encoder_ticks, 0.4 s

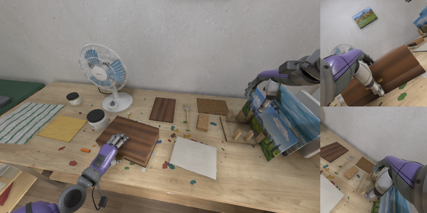R joints 78 81 -53 126 -112 80 -129, 411 -321 459, 0 1 -100, 99 -13 0, 69, tips 15 5 125, 24 89 126, 7 89 126, -10 40 66. L joints -11 51 -29 118 -85 -23 119, 364 171 212, 66 -25 -71, -66 25 -71, 90, tips 15 6 125, 21 -100 126, 4 -100 125, -13 -100 122. Torso joints 527. Base. Head 0 43. Camera 101 0 721, 73 0 -68, 0 -100 0
2934,2974,1444,3484,770,2961,583,69,15,5,125,24,89,126,7,89,126,-10,40,66,1928,2633,1713,3390,1083,1784,3399,90,15,6,125,21,-100,126,4,-100,125,-13,-100,122,527,0,0,2048,2049,2539

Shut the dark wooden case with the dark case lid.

2934,2974,1444,3484,770,2961,583,69,15,5,125,24,89,126,7,89,126,-10,41,65,1901,2653,1723,3414,1113,1776,3375,83,15,-2,126,20,-95,127,4,-97,125,-13,-101,122,527,0,0,2048,2049,2539
